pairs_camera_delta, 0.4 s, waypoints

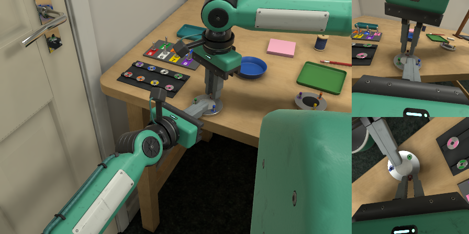R 90 -62 823, 0 74 67, -62 -53 58, 14. L 61 -24 792, 64 -41 65, 76 43 -48, 0. Camera 1339, 0 -74 -68

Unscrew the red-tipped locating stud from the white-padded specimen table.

R: position x=+0 y=+4 z=+4 | L: position x=-1 y=+7 z=+7 rotation rx=-1.4 ry=-0.5 rz=+0.6 grip=+1
